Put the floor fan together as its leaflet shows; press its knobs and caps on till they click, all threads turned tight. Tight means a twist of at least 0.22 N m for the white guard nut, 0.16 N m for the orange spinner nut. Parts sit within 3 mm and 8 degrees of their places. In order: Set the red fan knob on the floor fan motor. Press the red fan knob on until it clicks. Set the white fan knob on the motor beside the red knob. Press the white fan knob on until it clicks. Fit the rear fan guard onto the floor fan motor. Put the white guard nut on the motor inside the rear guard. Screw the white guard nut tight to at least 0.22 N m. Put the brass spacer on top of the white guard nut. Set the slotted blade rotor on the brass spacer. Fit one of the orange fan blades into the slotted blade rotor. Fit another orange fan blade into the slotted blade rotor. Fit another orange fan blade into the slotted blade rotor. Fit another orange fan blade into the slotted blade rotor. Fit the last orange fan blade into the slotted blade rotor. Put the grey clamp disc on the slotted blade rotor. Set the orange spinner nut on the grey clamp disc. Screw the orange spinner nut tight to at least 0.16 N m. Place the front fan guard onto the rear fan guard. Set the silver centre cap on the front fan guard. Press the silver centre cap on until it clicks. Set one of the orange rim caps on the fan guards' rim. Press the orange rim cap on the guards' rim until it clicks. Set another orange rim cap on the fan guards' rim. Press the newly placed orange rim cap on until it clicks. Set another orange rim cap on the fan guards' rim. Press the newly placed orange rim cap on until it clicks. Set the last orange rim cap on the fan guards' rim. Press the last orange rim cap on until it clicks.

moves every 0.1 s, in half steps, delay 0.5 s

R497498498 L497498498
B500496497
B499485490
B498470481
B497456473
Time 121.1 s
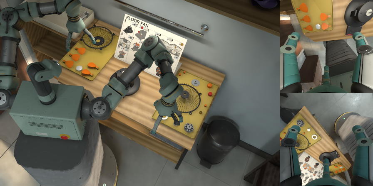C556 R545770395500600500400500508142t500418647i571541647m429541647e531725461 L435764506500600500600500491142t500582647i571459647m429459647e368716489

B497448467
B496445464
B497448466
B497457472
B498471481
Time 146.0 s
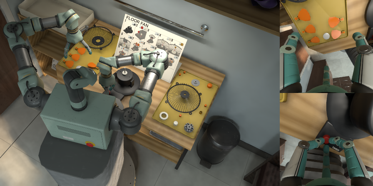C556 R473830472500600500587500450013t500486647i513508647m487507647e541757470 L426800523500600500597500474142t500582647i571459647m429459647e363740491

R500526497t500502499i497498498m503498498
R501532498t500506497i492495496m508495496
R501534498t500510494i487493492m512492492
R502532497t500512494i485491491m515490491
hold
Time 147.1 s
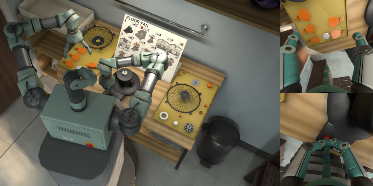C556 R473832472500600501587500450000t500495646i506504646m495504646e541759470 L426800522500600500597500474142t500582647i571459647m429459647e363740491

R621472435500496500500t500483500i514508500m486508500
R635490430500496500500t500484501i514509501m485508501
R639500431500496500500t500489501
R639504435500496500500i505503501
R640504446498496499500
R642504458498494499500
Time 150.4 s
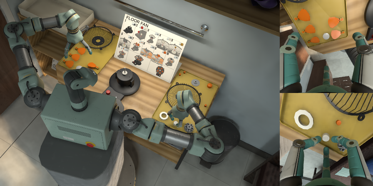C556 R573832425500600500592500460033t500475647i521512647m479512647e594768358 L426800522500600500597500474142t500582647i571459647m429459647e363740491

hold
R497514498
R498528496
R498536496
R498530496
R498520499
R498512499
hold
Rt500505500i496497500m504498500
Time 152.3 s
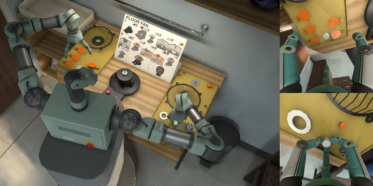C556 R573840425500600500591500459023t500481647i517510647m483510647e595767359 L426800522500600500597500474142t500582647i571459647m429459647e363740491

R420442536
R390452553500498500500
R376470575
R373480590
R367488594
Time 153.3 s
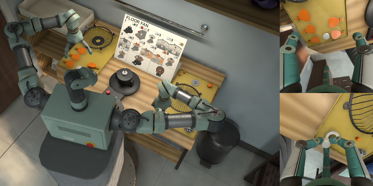C556 R548830440501600500592499460020t500482646i515509646m485509646e599757389 L426800523500600500597500474142t500582647i571459647m429459647e363740491

R346490524
R356492534
R387498536
R420504528
R454508516
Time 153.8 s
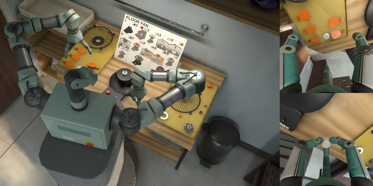C556 R514828454501600500592499461020t500482646i515509646m485509646e583754436 L426800523500600500597500474142t500582647i571459647m429459647e363740491

R474506508
R489502505502498501500
hold
R501498498
hold
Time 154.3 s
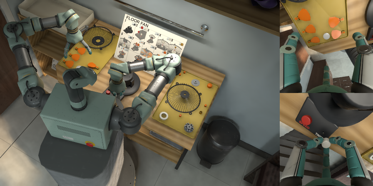C556 R488828461501600499592499462020t500482646i515509646m485509646e557755461 L426800523500600500597500474142t500582647i571459647m429459647e363740491

hold
hold
Rt500511495m511491494
R504498498
hold
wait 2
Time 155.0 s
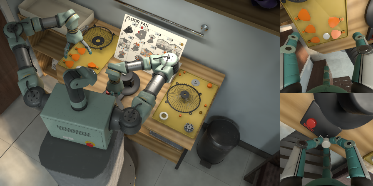C556 R485828462500600500593500463020t500482646i515509646m485509646e554756463 L426800523500600500597500474142t500582647i571459647m429459647e363740491

hold
hold
hold
R500512503i490492495m512492494
R500526510
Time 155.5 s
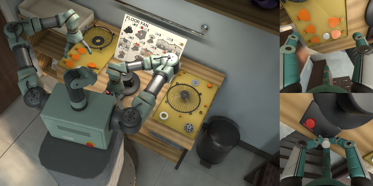C556 R486828462500600500593500463020t500482646i515509646m484508646e554756463 L426800523500600500597500474142t500582647i571459647m429459647e363740491

R500530510
R501522506
R500516500
R500514497
R501510496
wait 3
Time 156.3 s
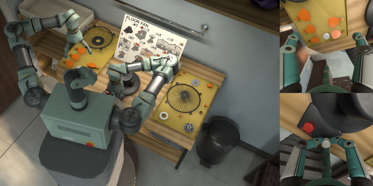C556 R486833464500600500593500462020t500482646i515508646m484508646e554759463 L426800523500600500597500474142t500582647i571459647m429459647e363740491

R500500497
R500504497t500508497i491495496m508493496
Rt500503499i497498499m503498499
Rt500499500i501500500m499500500
Rt500498500i502501500m498501500
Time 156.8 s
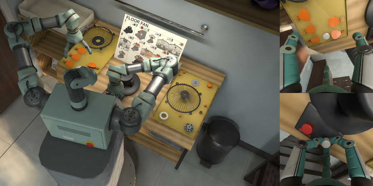C556 R486835464500600500593500463020t500482646i516508646m485508646e554761464 L426800523500600500597500474142t500582647i571459647m429459647e363740491

Rt500497500i503501500m498501500
Ri502501500
hold
Rt500500499
R501496498
R501484498i501501500m499501500
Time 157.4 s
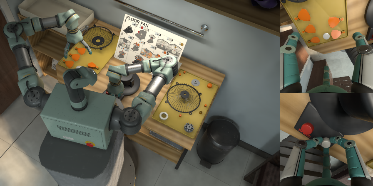C556 R486836463500600500593500463023t500479647i517509646m483509646e554761464 L426800523500600500597500474142t500582647i571459647m429459647e363740491

R500470497t500503501i496499500m504498500
R500464497
R500470497t500503501i496498500
Rt500505500i496498500m504498500
Rt500505500i496498500m504498500
Rt500505500i496498500m504498500
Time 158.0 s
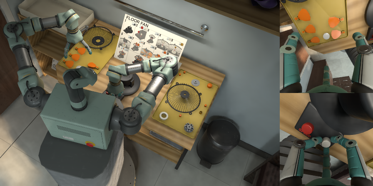C556 R486835464500600500593500463027t500478646i519510646m482510646e554761464 L426800523500600500597500474142t500582647i571459647m429459647e363740491

Rt500505500i496498500m505497500
Rt500505500i496497500m505497500
R500502497t500505500i496497500m505497500
R500510497t500505500i495497500m505497500
R500520497t500505500i495498500
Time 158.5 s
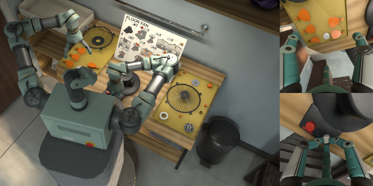C556 R486830463500600500593500463013t500485647i513508647m488507647e554757463 L426800523500600500597500474142t500582647i571459647m429459647e363740491

R501526498i497498499m502499499
R501534498t500506497i493496496m507495496
R502536497t500510494i488493492m513492492
Rt500512493i485491490m516489490
R505532496
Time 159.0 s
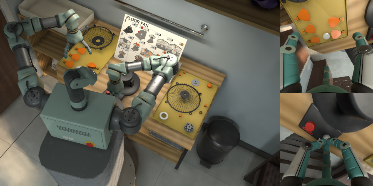C556 R485831463500600500593500463001t500492647i508504647m494504647e554758464 L426800523500600500597500474142t500582647i571459647m429459647e363740491

Ri486491492
hold
R508526496t500510495i487492492m514491492 L503500502502498501500t500496500i496502500m504502500
R515496493t500501498i496497496m505496496 L508514526507494498500t500488500i489506500m511506500
R529466487t500483501i513507501m486507501 L514532552512490494500t500488500i490506500m510506500
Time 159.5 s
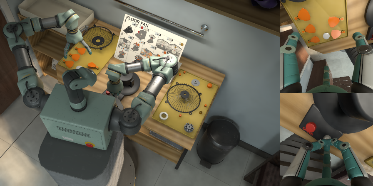C556 R485832464500600501593501463000t500494646i506504646m495504646e554759464 L426800522500600500597500474142t500582647i571459647m429459647e363740491

R570454472498498499500t500472501i524514501m474515501 L522550582518484489500t500490500i491506500m509506500
R608452457500496500500t500473501i524515501m474515501 L527560596523480485500t500494500i491506500m509506500
R639476448500494500500 L528566604525478483500t500495500i490506500m510505500
R648492449i508505500 L530568606526478482500t500495500i490505500m510505500
R652504457500494500500 L527570606526478482500t500494500i490505500m510505500
R654506461 L525570598523480482500t500493500i490505500m510506500
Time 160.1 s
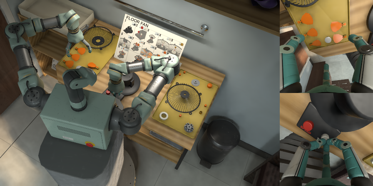C556 R488829463500600500593500463010t500485646i511506645m490506646e555758463 L427803529502600504597499478124t500570647i561465647m439465647e364742491

R653508453500494500500 L517558575519484484500t500492500i490506500m510506500
R650508441500494497500 L511544550514488488500t500491500i490506500m510506500
R639512428500494497500 L504526528510492493500t500491500i490506500m510506500
R624516425500494497500 L502516514t500491500i489506500m511506500
R598526440 L501506506t500490500i489506500m511506500
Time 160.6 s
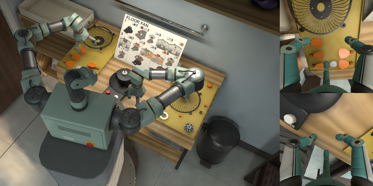C556 R518826454499600500594501466058t500463647i532519646m468519646e581752438 L433818552513597522599489493097t500561647i547473647m453473647e369755496

R574532460500496500500 L500502503501500498500t500488500i489507500m511507500
R541526481 Lt500488500i495503500m505503500
Lt500487500i495503500m505503500
R501500498500500497500 Lt500487500
Lt500497499i494504498m506504498
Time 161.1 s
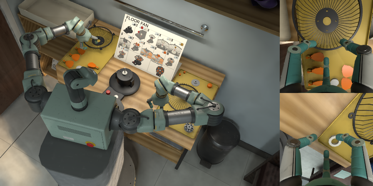C556 R549829440499600500595500470058t500463647i532519647m468519646e598756395 L436827562517594531598483499065t500548647i532481647m468481647e373764497

Lt500497500i499501500m501501500
Lt500497500
Lt500496500
R497496500 L497498498
R494496501 L494498498
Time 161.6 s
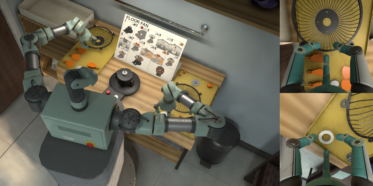C556 R557833437500600500596500471059t500463647i532519647m468519646e599760381 L436827563517593531598482499038t500528647i523487647m477487647e373765497

hold
hold
hold
hold
hold
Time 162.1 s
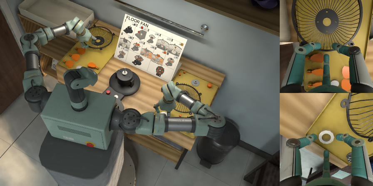C556 R557833437500600500596500471059t500463647i532519647m468519646e599760382 L436827562517593531598482499034t500525647i522488647m478488647e373765497

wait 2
L502516497
L506536495
L506546495
L502540497
L500524500
L498516499
hold
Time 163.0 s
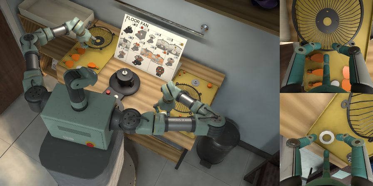C556 R556833437500600500596500471059t500463647i532519647m468519646e599760383 L436828562517593531598482499034t500525647i522488647m478488647e373765497

Lt500496500i495502500m505502500
Lt500495500i495503500m505503500
L500498497502502501500t500495500i495503500m505503500
Lt500495500i495503500m505503500
Lt500495500i495503500m505503500
